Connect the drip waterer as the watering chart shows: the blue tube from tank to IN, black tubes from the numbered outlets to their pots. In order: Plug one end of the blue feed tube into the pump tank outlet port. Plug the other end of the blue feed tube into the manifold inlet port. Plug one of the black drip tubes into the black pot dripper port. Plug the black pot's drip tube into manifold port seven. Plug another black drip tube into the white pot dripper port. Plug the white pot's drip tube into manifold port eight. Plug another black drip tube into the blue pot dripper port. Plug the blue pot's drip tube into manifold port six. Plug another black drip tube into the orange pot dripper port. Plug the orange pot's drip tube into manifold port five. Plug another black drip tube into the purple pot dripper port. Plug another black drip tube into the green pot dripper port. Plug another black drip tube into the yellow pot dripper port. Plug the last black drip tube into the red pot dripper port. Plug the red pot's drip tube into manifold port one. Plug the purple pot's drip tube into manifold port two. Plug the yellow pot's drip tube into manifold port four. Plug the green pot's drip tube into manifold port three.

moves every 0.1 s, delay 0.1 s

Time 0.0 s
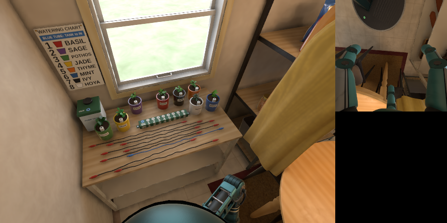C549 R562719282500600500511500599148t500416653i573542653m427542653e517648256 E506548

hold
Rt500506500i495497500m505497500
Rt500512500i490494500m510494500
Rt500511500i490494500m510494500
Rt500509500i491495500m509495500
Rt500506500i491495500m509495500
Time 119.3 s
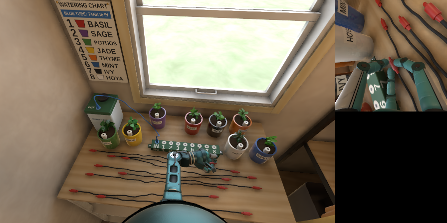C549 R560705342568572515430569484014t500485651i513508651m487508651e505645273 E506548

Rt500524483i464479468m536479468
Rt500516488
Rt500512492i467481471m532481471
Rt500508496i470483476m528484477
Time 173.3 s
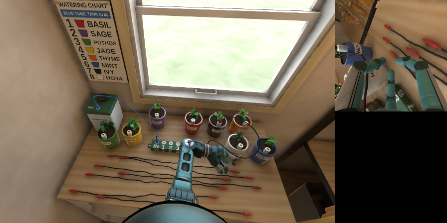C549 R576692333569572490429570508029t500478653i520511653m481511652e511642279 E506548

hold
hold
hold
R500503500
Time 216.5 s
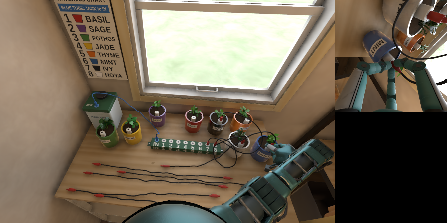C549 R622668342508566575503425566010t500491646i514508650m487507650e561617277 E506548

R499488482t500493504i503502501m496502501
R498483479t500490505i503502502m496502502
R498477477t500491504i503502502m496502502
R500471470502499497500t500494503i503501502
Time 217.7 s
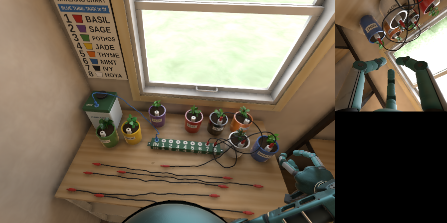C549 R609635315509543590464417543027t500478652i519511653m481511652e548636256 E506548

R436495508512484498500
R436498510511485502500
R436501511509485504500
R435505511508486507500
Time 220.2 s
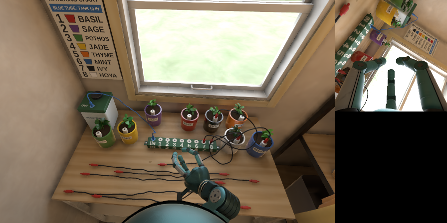C549 R514651325453515587493401513027t500478652i519511653m481511652e495649235 E506548

B466502434
B463502428
B461503424
R500500500 B461503422
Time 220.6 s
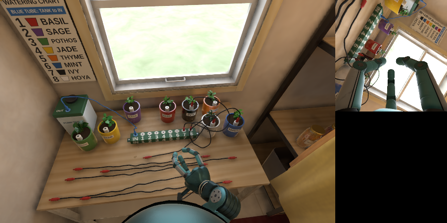C549 R514651325453515587493401513027t500478652i519511653m481511652e495650236 E506548

B462503425
B465502431
B468502439
R499500501 B473501448
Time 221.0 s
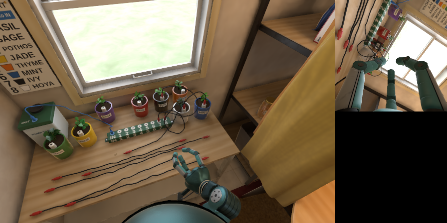C549 R515650325453515587493401513027t500478652i519511653m481511652e495650237 E506548

B480501459
R499500501 B487501472
R499501502 B494500487
B504500497
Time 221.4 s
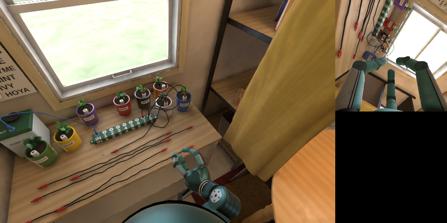C548 R515650326453515587493401513027t500478652i519511653m481511652e495650237 E506548

R499501502 B518500500
B533500499
B546500498
B555500498
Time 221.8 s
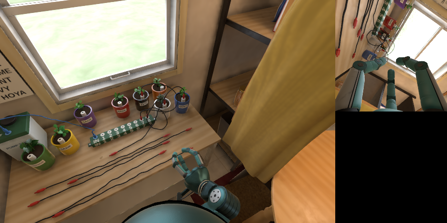C548 R514650326453514587493401513027t500478652i519511653m481511652e496650238 E506548

B561500499
B562500499
B559500499
B552500499
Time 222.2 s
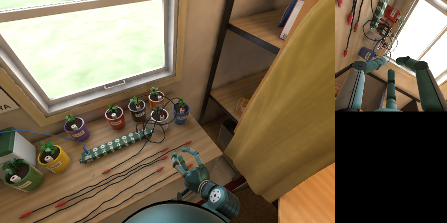C549 R514651325453515587493401513027t500478652i519511653m481511652e495649235 E506548

B542500499
B529500500
B514500500
hold
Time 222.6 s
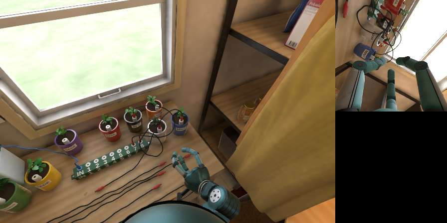C549 R514651325453515587493401514027t500478652i519511653m481511652e495649234 E506548

hold
hold
hold
hold
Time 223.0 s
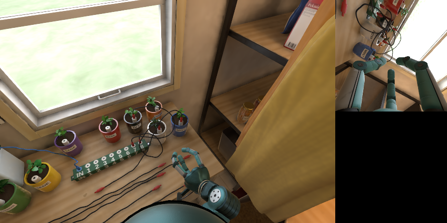C548 R514650326453515587493401513027t500478652i519511653m481511652e495650237 E506548

B500500500 E505500
E526502
E558505
E590508
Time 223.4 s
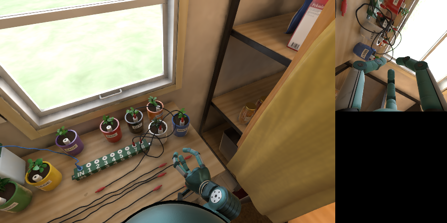C549 R517650325455515588493401513027t500478652i519511653m481511652e495649236 E508548

E608510
E607510
E586508
E553505
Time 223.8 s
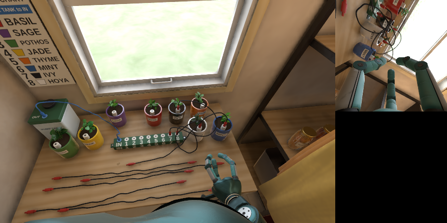C551 R552650312493515599499401515027t500478652i519511653m481511652e498649238 E531551

hold
hold
hold
hold
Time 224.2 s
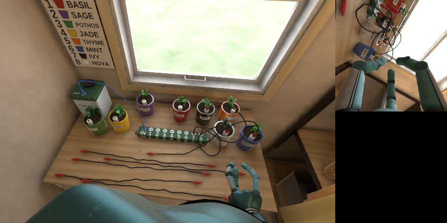C552 R566649302511515598502401515027t500478652i519511653m481511652e500648239 E541552

hold
hold
R498495501502499502500
R496491503504498504500
R492488507508497509500
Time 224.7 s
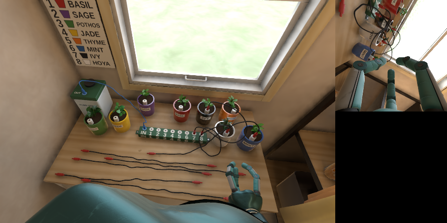C552 R566648302510513599504401513027t500478652i519511653m481511652e500649239 E541552

R486487512512495514500
R477485517514493521500
R471483520514492526500
R467485521511492529500
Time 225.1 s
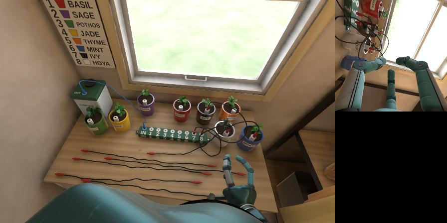C552 R558642308502498600527404498027t500478652i519511653m481511652e501649239 E541552

R465489522508492530500
R464493522503491531500
R464496520499490531500
R464498518496489531500
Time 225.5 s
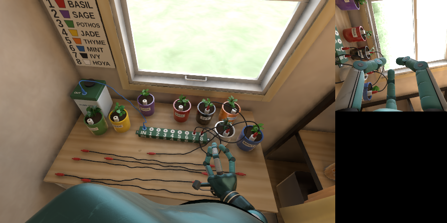C552 R544637317494488599565425495027t500478652i519511653m481511652e499648237 E541552

R464500517493489530500
R463503515490488529500
R463505513487487527500
R463506511484487525500
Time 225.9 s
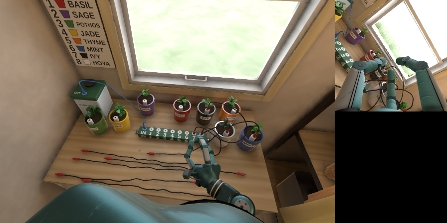C552 R528638323482494598590459514027t500478652i519511653m481511652e500648234 E541552

R463508510482486524500
R463510508481486522500
R464512506479486520500
R465513505477486518500
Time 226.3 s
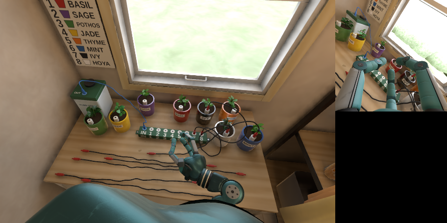C552 R512642327463511592593498537027t500478652i519511653m481511652e503649234 E541552

R465514504476485516500
R466515504474485514500
R468517503473486512500
R470519503472486509500
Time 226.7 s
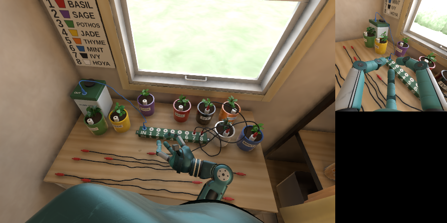C552 R496648328441531575580534550027t500478652i519511653m481511652e509649239 E541552

R472521503471487508500
R476523504469488506500
R480526505468489503500
R486529508468491501500
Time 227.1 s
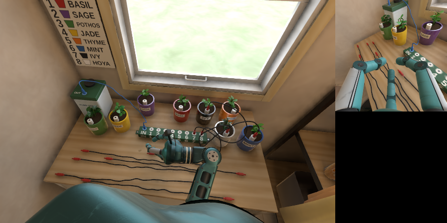C552 R485658329425550544566562542027t500478652i519511653m481511652e513649249 E541552

R493532511468494499500
R503536515470497497500
R513539517473500495500
R521539517479502494500
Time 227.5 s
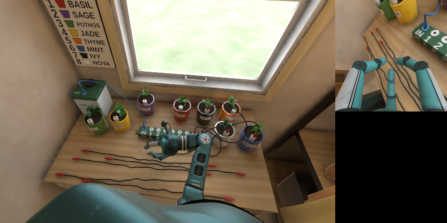C552 R483673333424564512565574516027t500478652i519511653m481511652e518645264 E541552

R525536516485503493500
R521531512491502494500
R515526508496502495500
R505520503499501497500
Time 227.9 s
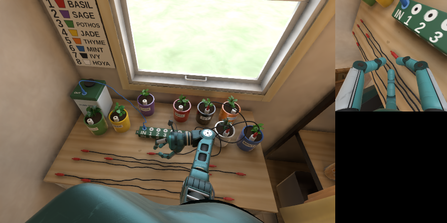C552 R492687339429571501571571499027t500478652i519511653m481511652e523639278 E541552

R499514500
R497507499
hold
hold
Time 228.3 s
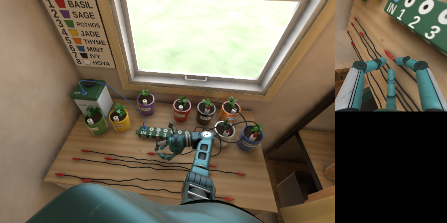C552 R492692339430572501572570499027t500478652i519511653m481511652e525637281 E541552

hold
hold
R492504500500501500500
R484507501500502500500
R481509500500502500500
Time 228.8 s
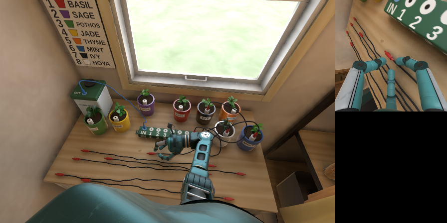C552 R490694339431572501572569498027t500478652i519511653m481511652e524638281 E541552

R482509500500502500500
R484510500
R488510500
R493508501
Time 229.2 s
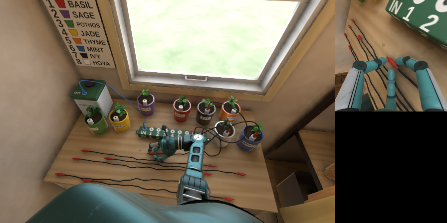C552 R483697339431572503572569496027t500478652i519511653m481511652e521639280 E541552

R496506500
R497505499m498501501
R498505499i503502501
hold
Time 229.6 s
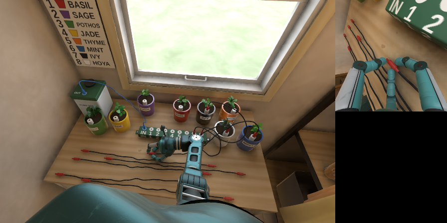C552 R482698340430572503572570497025t500478652i517510651m483510651e520638281 E541552

Ri504502502m496502502
Rt500503500i501501502m499501502
Rt500505500i499499502m502499502
Rt500505500i498499501m502499501
Rt500505500i497498501m503498501
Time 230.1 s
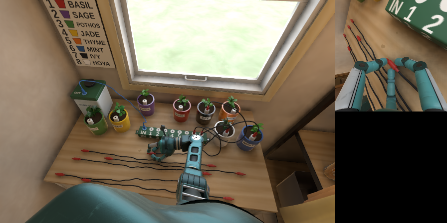C552 R482699340431572503572570497020t500481653i516509652m485509652e520638282 E541552

Rt500505500i497498501m503498501
Rt500505500i502501501m498501501
Rt500501499i501500500m499500500
Rt500507496i490494495m510494495
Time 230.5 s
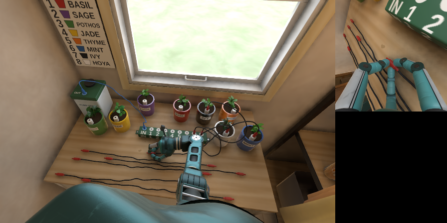C552 R482699340431572503572570497012t500487653i513508652m487507652e520638281 E541552

Rt500517489i477487485m523487485
Rt500527481i466480470m534480470
Rt500523483i464479466m536479466
Rt500518487
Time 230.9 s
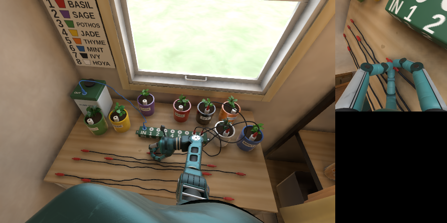C552 R481699340430572503572570497001t500498645i511506650m490506650e520638281 E541552

Rt500514491i465480467
Rt500513491m536480466
Rm536480466
Rt500512492m536480466
Ri464481466m536481466
Rt500497499
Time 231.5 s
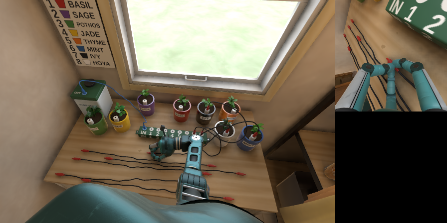C552 R481699340430572503572570497000t500500644i510506650m490506650e520638281 E541552

Rt500492500
Rt500489500
Rt500496501
Rt500502501
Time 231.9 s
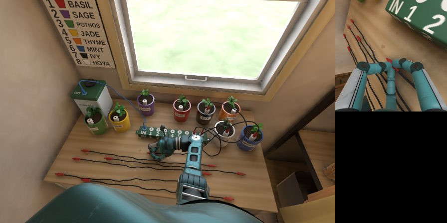C552 R481699340430572503572570497005t500492644i510506650m490506650e520638281 E541552

Rt500505500
hold
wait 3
R500498499
R501491499
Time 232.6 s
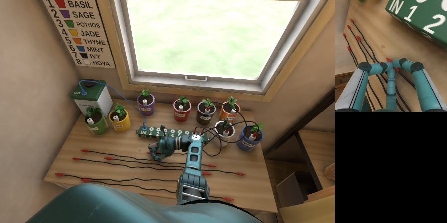C552 R481699340431572503572570497002t500495645i510506650m490506650e520638281 E541552

R502481500501500500500
R505472501504499499500
R508464503510498495500
R511459507516497491500
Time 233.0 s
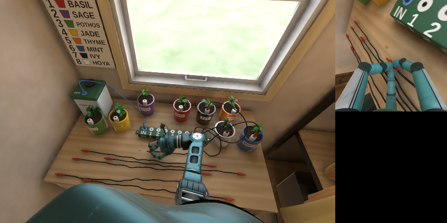C552 R483692340431573504573569498002t500495645i510506650m490506650e519641276 E541552

R513460510522496488500
R515464511525495485500
R516470511526495483500
R517475510526496482500
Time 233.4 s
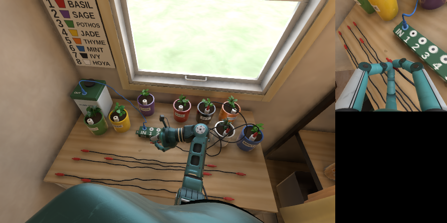C552 R488676344444579524583552521002t500495645i510506650m490506650e518643270 E541552

R519480510526496480500
R519484509525495478500
R520488509523495477500
R521492509522494476500
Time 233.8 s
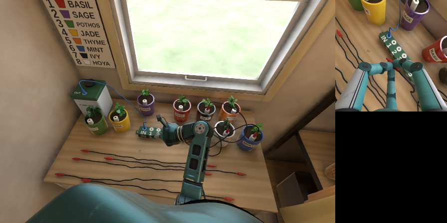C552 R497667349465579551591515539002t500495645i510506650m490506650e517645266 E541552

R522495509520493475500
R522497508518492473500
R522499507515491472500
R523501507513490472500
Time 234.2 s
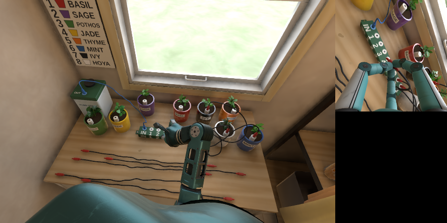C552 R506664353486569571583470546002t500495645i510506650m490506650e515646262 E541552

R524504507509489471500
R524507508506488471500
R524511510502486471500
R524516511498485472500
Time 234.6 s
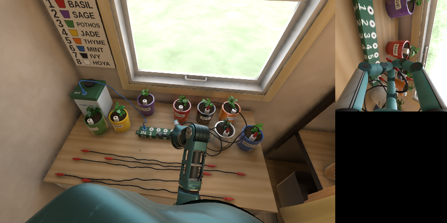C552 R517665357500561579555434551002t500495645i510506650m490506650e514646261 E541552

R522521513494486475500
R519526514491488479500
R514528514492492485500
R509528511495495491500
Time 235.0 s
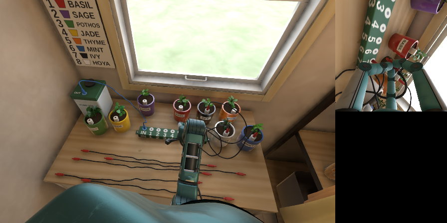C552 R526674362506565576517424563002t500495645i510506650m490506650e515645268 E541552

R504523506498498496500
R501517501
R499509499
hold
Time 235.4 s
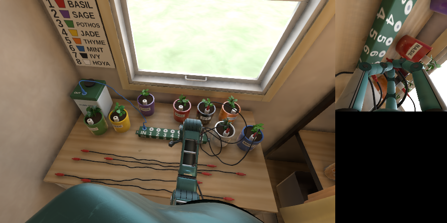C552 R529684365508568573508426567002t500495645i510506650m490506650e515644270 E541552

R500500499
hold
hold
hold
